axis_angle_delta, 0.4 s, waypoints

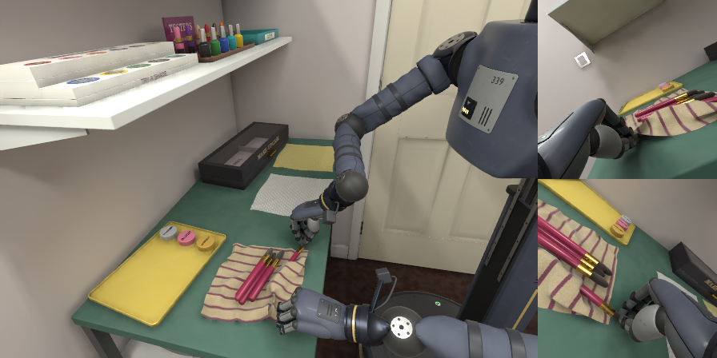R 492 21 478, 3 -1 -100, 90 -43 3, 0, tips 16 42 122, 21 53 125, 4 53 124, -13 49 121, -28 51 110. L 538 250 487, 58 -31 -75, -77 11 -63, 0, tips 14 -41 125, 21 -46 124, 4 -48 126, -13 -47 122, -27 -49 109. Base. Camera 524 623 1021, 8 -86 -50, -100 -6 -6

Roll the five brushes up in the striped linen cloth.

right position: -0.4 -1.0 -0.2; rotation: -0.99 0.09 -0.10 0.1; thumb: -0.1 0.0 0.2; index: 0.0 -0.2 0.0; middle: 0.0 -0.2 0.1; ring: 0.0 0.2 0.0; little: 0.0 0.2 0.0
left position: 0.0 0.0 0.0; thumb: 0.4 -2.6 -1.1; index: -0.2 1.2 -0.6; middle: 0.1 0.8 -0.4; ring: 0.0 0.0 0.0; little: 0.0 0.0 0.0
base: 0.0 0.0 0.0
